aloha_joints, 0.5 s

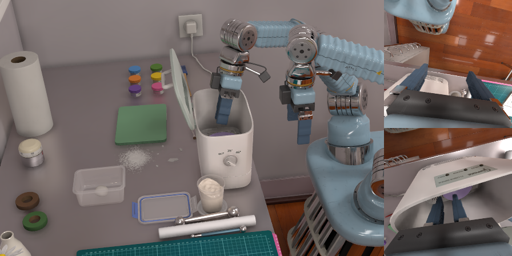R joints -57 46 -32 42 8 89 35, 522 135 878, 25 20 -95, 1 98 21, 24. L joints -23 -6 -3 85 -20 107 15, 349 259 908, 0 0 -100, 0 100 0, 94. Torso joints 245. Camera 668 1432 1719, -4 -83 -55, -99 9 -6
[-0.395, -0.104, -0.045, 1.489, -0.348, 1.863, 0.266, 1.00, -0.994, 0.810, -0.550, 0.725, 0.131, 1.553, 0.615, 0.25, 0.245]

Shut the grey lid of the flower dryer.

[-0.394, -0.104, -0.046, 1.489, -0.348, 1.863, 0.266, 1.00, -0.838, 0.697, -0.434, 0.703, 0.353, 1.502, 0.614, 0.25, 0.245]
